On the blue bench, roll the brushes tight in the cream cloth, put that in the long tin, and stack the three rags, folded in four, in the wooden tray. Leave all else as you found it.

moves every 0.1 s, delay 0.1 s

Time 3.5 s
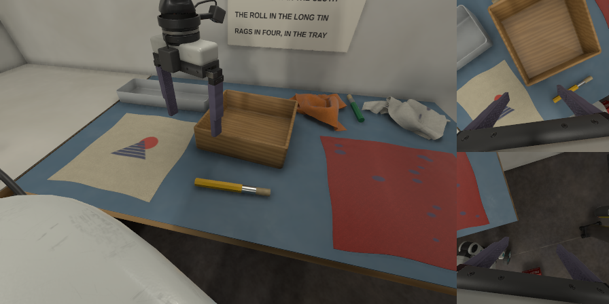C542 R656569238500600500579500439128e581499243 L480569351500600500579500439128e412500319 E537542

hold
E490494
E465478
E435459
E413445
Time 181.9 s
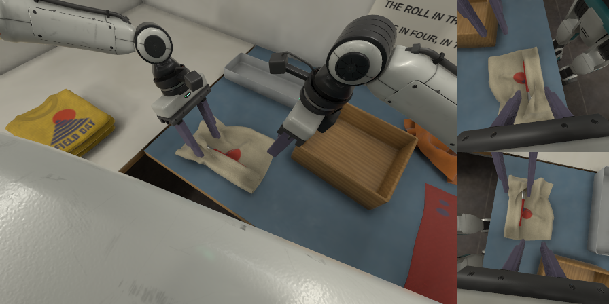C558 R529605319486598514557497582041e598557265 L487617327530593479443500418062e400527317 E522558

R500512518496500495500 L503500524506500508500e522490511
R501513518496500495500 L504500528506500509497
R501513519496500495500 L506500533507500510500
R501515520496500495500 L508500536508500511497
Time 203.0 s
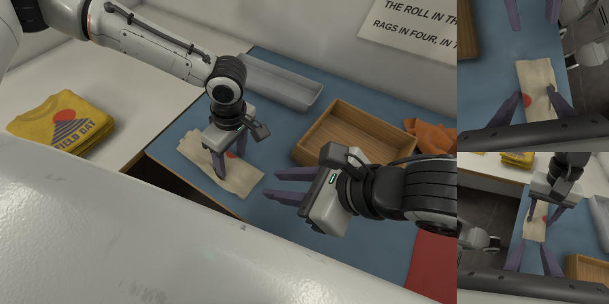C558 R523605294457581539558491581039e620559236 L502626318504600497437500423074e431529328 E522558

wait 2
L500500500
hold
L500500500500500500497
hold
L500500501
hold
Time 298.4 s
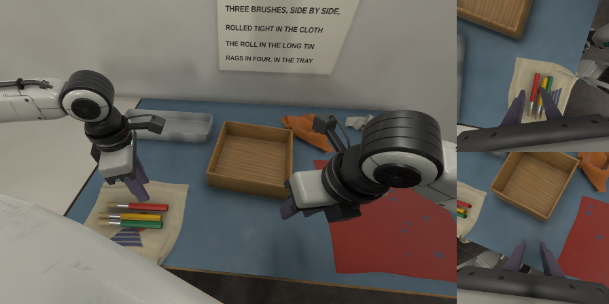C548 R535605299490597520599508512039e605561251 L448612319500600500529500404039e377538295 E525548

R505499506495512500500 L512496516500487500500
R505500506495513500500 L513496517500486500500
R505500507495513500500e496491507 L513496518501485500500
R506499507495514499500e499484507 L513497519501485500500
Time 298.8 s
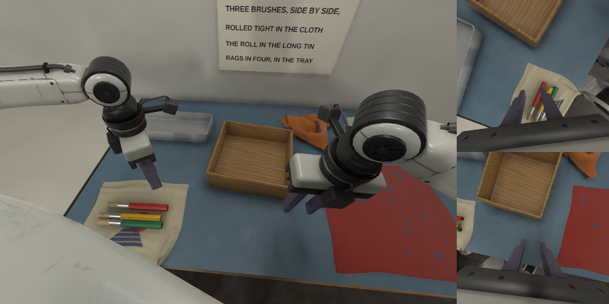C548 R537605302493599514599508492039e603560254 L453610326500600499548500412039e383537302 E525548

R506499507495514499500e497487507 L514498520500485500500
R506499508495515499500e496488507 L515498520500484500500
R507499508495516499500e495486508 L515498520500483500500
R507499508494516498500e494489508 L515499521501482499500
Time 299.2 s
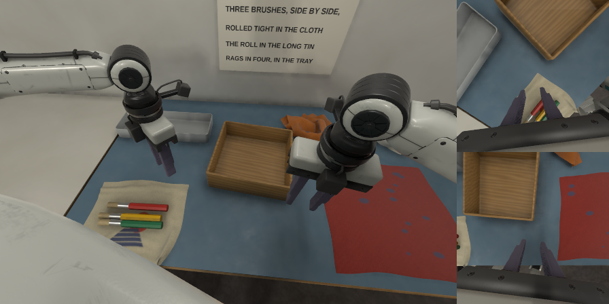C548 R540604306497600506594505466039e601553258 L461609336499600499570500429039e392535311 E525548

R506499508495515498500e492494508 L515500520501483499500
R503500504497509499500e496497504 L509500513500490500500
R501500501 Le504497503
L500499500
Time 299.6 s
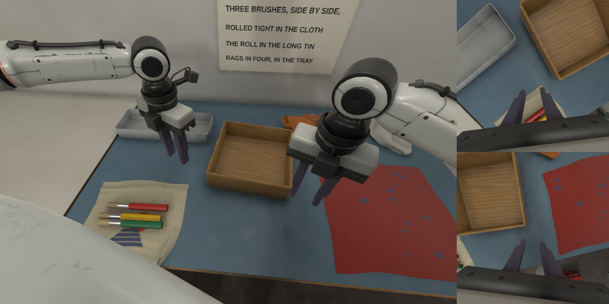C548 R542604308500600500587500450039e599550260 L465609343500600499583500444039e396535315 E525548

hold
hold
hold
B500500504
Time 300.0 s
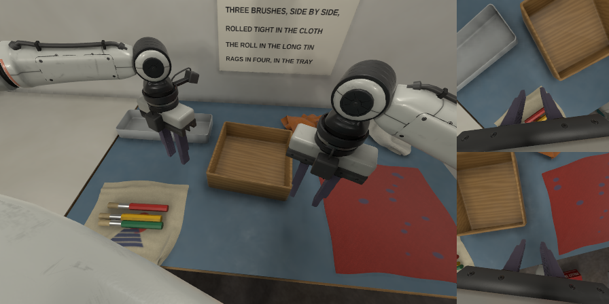C548 R542605308500600500587500450039e599551260 L466610343500600500583500444039e396535315 E525548

B500500514
B500500528
L499500500 B500500542
B500500553
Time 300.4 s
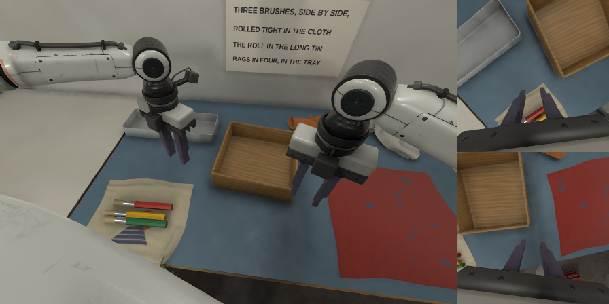C548 R542605308499600500587500450039e599551260 L465610343500600500583500444039e396535315 E525548

R499500500 L499500500 B500500562
R499500501 L499500500 B500500567
B500500570
B500500569
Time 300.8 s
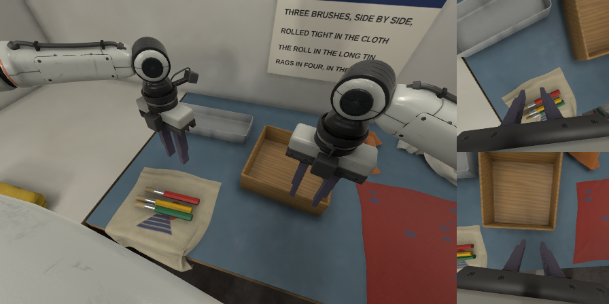C548 R542605308499600500587500450039e599551260 L465610343500600500583500444039e396535315 E525548

B500500565
B500500558
B500500548
B500500536
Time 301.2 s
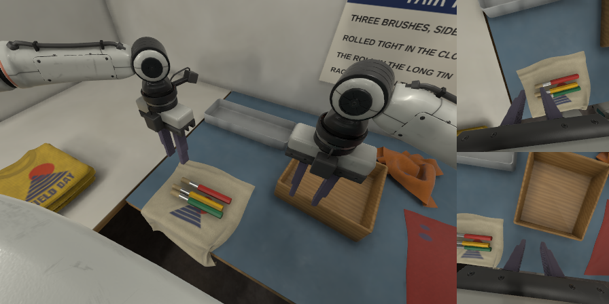C548 R542605308500600500587500450039e599551260 L465610343500600500583500444039e396535315 E525548

R501500499 L501500500 B500500522
hold
L502500500
R501500500
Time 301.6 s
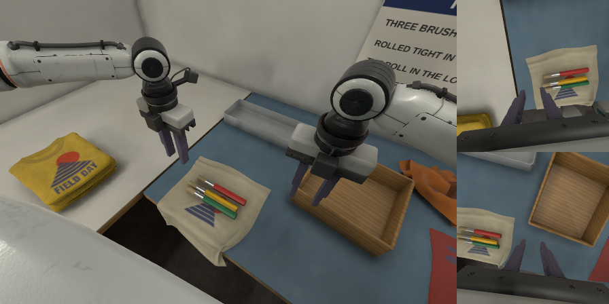C548 R542605308500600500587500450039e599551260 L465610343500600500583500444039e396535315 E525548

hold
hold
R490505512500502500500 L509505510
R480511524500504500500 L518510520
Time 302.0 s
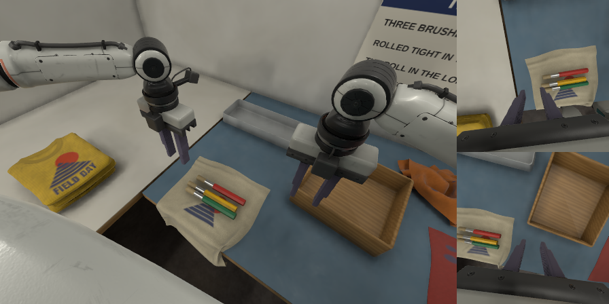C548 R543605308500600500587500450039e599551260 L466610343500600500583500444039e396535315 E525548

R477514528500504499500 L520512524500501500500
R479513526500503499500 L518511522
R481512523501503500500 L516511519
R484512521501503500500 L515511517
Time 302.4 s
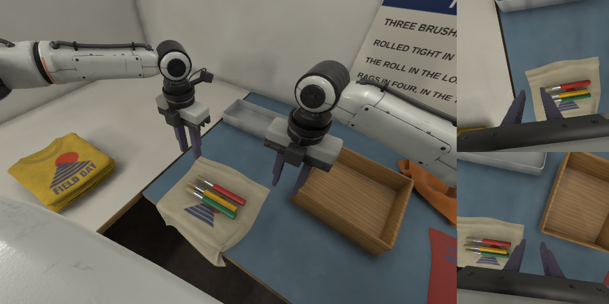C548 R533610319500600499584499446039e587552268 L474614352500600499582500443039e406536321 E525548

R488513518501502500500 L512511513
R491513514 L508510510
R494513511 L505511507
R496514509 L504511505
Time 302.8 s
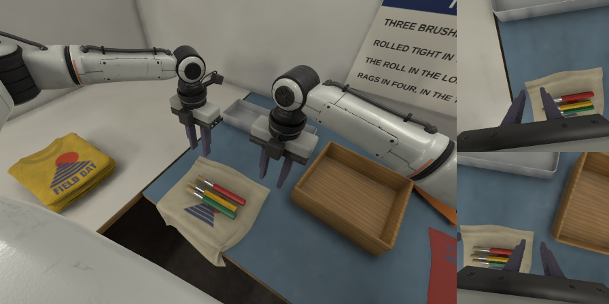C548 R528616327500600499582499443039e577554272 L479619358500600499582500443039e413539324 E525548

R497515508 L504511504
R498515508 L503511503e505501502
R498515507 L502511503
R499515506 L502511503
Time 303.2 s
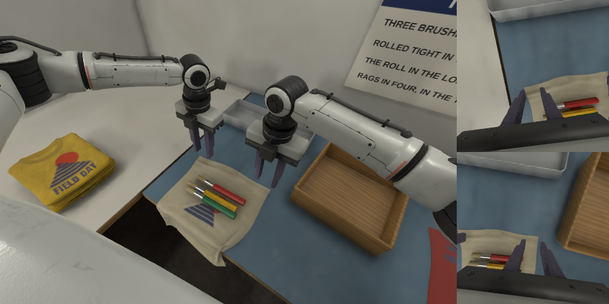C548 R526622331500600500582500443039e573556273 L481624360500600500582500443039e416540326 E525548

R499514505 L502511501
R499513504 L502509501
R499511503e496501500 L501508501
R500509501 L500508501
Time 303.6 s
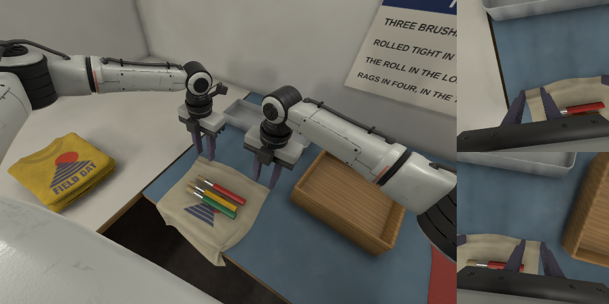C548 R526628333500600500582500443039e570558273 L482629361500600500582500443039e418542326 E525548

R500507501 L500506500
R500506500 L500505500
R500504500 L500505500
R500504500500501500500 L500504500
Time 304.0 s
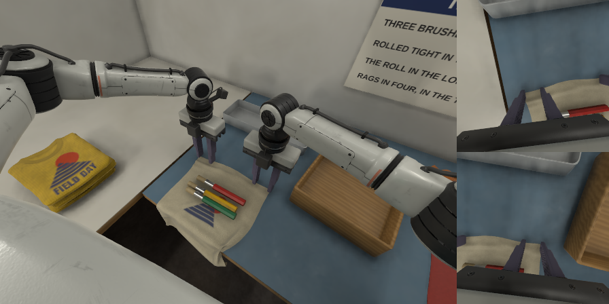C548 R526632334500600500582500443039e569560273 L482632361500600500582500443039e419543326 E525548

R500504500 L500503500
R500502500500500500497 L500503500
L500502500500501500497
L500502500500501500496
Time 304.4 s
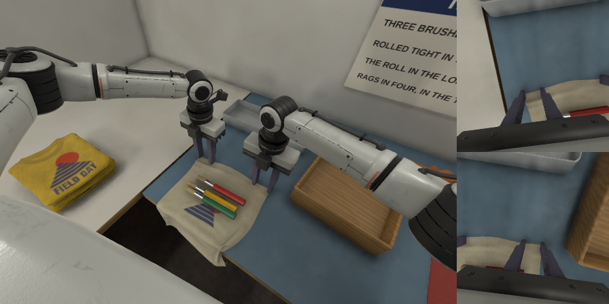C548 R526633334500600500582500443039e569560273 L482633361500600500582500443039e419544326 E525548

R500502500500500500509 L500502500500500500509
hold
hold
hold
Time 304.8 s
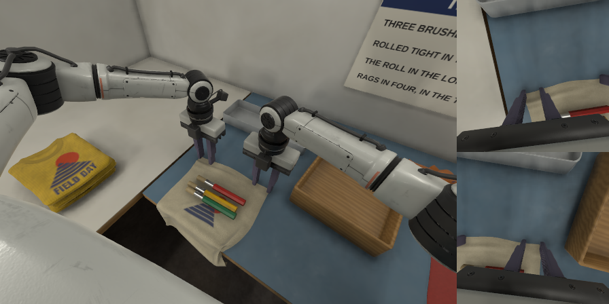C548 R526633334500600500582500443038e569560273 L482633361500600500582500443035e419544326 E525548

hold
hold
R499502501500500501496 L501502499499500499496
R498501502501500502500 L502502498499500498500
R497501503502500502500 L503502497498500498500
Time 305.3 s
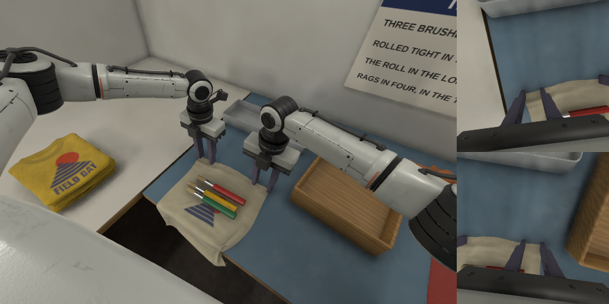C548 R525633334499600500582501443038e569560273 L482633361501600500582499443038e419544326 E525548

R496502503502500502500 L504502497498500498496
R496502503502500503500 L504502497498500497496
R496502503502500503496 L504502497498500497496
R496502503502500503500 L503502497498500497496
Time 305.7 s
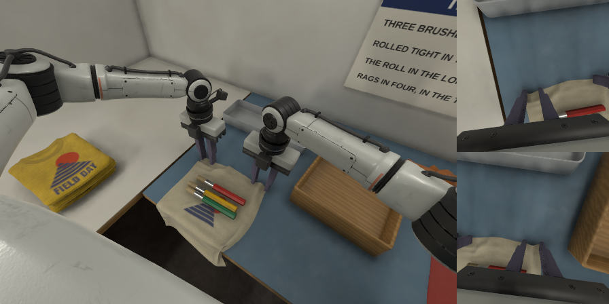C548 R524633335496600503582505443030e570561272 L484633360504600497582495443029e418545326 E525548

R496502502501500503496 L503502497498500497496
R498502501501500502500 L502502498498500498496
R499502501501500501496 L501503499499500499496
L500503499500500500496
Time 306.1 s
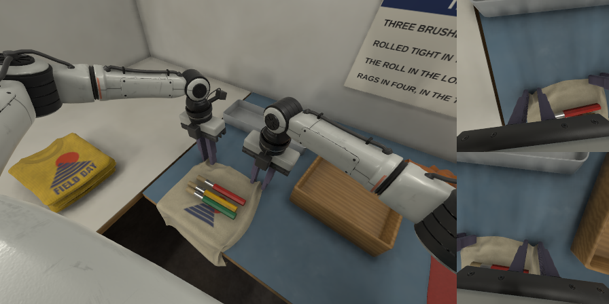C548 R523633336493600505582508443022e571562272 L485633359507600495582492443021e418545326 E525548

R500502501500500500496 L500503499500500500496
L500502499499500500496
R500502500500500500496 L500502499499500500496
L500502500500500500496
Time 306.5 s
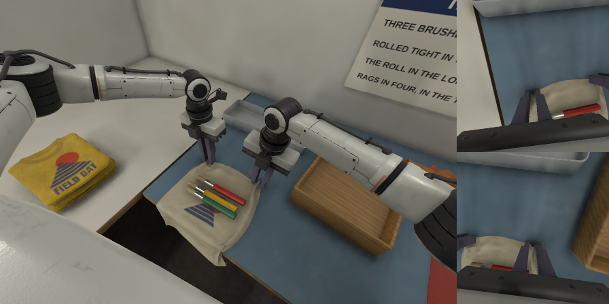C548 R523633336493600505582508443014e571562272 L485633359507600495582492443013e418545326 E525548

R500502500500500500497
hold
hold
R500502500500500500497 L500502500499500499497
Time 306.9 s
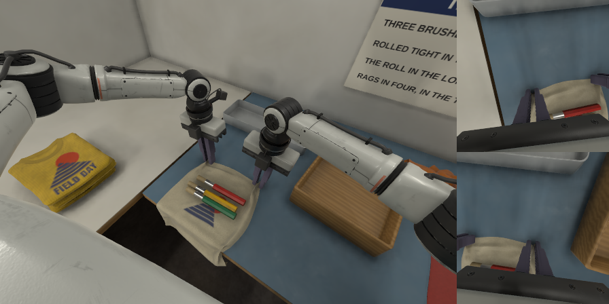C548 R523633336493600505582508443011e571562272 L485633359507600496582492443010e418545326 E525548

hold
R500502500500500500497 L498502500500500500497
hold
hold
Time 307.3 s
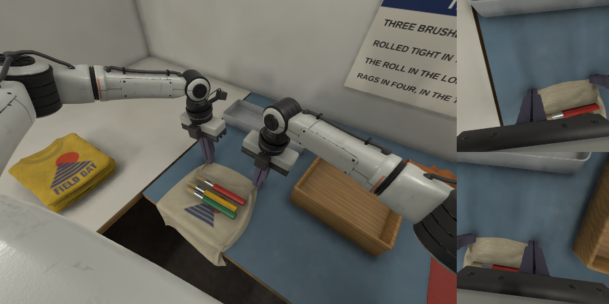C548 R522633336493600505582509443002e571562272 L485633359508600495582491443002e418545326 E525548

hold
R505501505502500498500 L502501506502500499500
R508499511505500496500 L506499511505500498505
R510498514507500495500 L508498513506500498500
R510498513507500495500 L510498513506500497500
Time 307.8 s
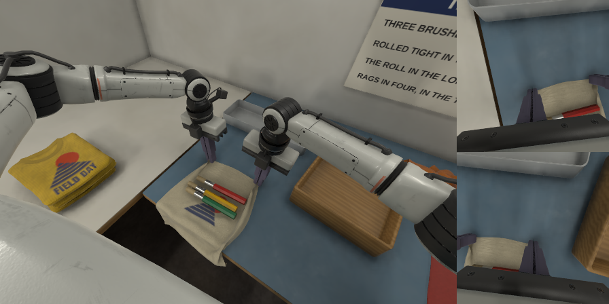C548 R523633338495599509582509443002e571561272 L487633361510599498582491443002e418545326 E525548

R509498513506500495500 L509498513505500496500
R508498513505500495500 L509499513505500496500
R508499512505500496500 L508499513505500497500
R508500512506500496500 L509499513505500497500
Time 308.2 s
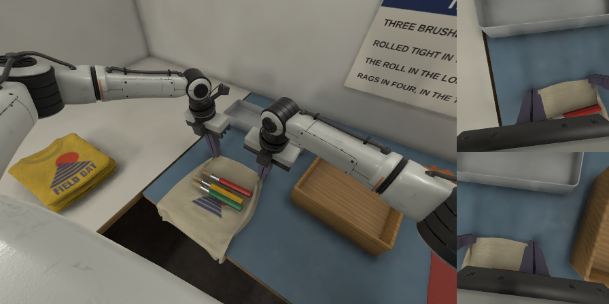C548 R527632344502598518583508444002e571560272 L491632366515599506581491442002e418546326 E525548

R509500512506500496500 L509500513505500497500
R508500512505500497500 L508500513505500497500
R509500512505500497500 L509500512505500497500
R509500512505500497500 L509500512505500497500
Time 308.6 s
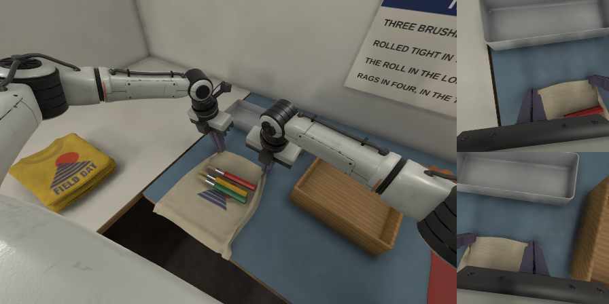C548 R531632349508596526583508445002e571560272 L495632372520597513581491442002e419547326 E525548

R509500512504500497500 L508500513505500497500
R507501511504500497500 L507501512504500497500
R504501507 L504501507503500498500
R502501502
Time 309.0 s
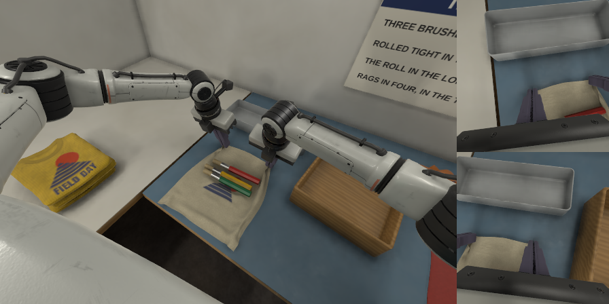C548 R535632355512594533584508446002e570560272 L499632377524595519580492441002e421548326 E525548

L500501500
hold
R500500500500501500500 L500500500
R499496500501504502500 L500496499499496498500
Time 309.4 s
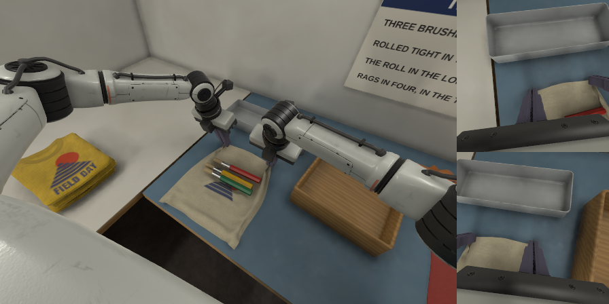C548 R535632355512594533583508445002e570560272 L499632378525595520580492441002e420548326 E525548

R498491499502507504500 L499491499498492496500
R498488497502509505500 L498487498498491495500
R497487496502510506500 L498487496497491495500
R496488496503510506500 L498489496496490495500
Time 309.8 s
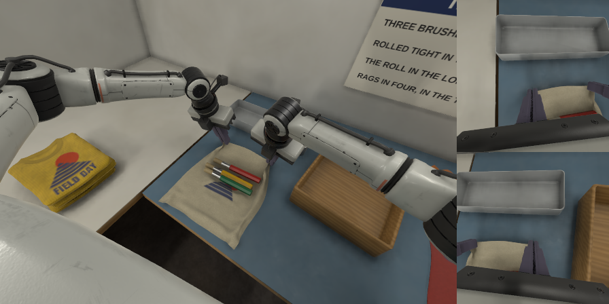C548 R534628354510593534576515437002e573560272 L498628377528594521586485451002e417547325 E525548

R497489496503511506500 L498489495495489495500
R496490494502512507500 L497488494495488495500
R495489493502512508500 L495488493494488495500
R494489492502513508500 L494489492493487494500
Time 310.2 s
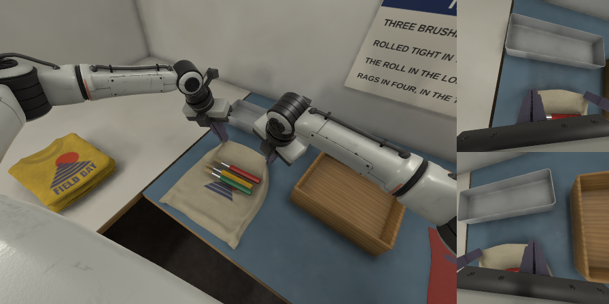C548 R532623352507593537562525425002e576560270 L497623374531593519591476468002e413546324 E525548

R494489491502513508500 L494489491493487494500
R493490490502513508500 L493491490493487495500
R493491490502512508500 L493492490493488496500
R493493490502511507500 L493493490494489496500
